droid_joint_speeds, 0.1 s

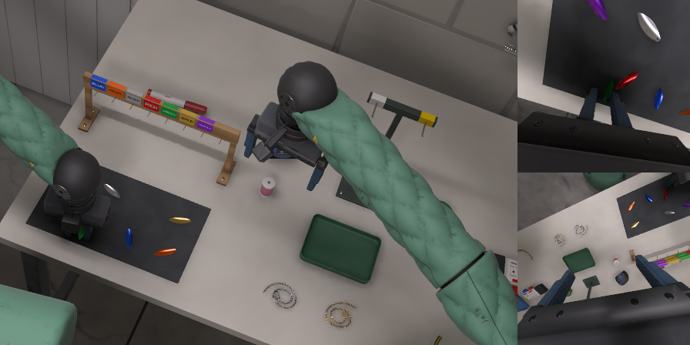R joints 124 48 -96 116 -62 97 -111, 618 -171 308, 0 0 -100, 0 100 0, 110. L joints 124 42 -127 143 -84 63 108, 462 135 12, 0 0 -100, 29 -96 0, 24. Torso joints 459. Camera -136 -308 1444, 53 12 -84, 45 -88 16

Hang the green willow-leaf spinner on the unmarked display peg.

[0.00, 0.00, 0.00, 0.00, 0.00, 0.00, 0.00, 0.00, -0.01, -0.04, 0.03, -0.03, 0.02, 0.00, 0.01, 0.78, 0.000]
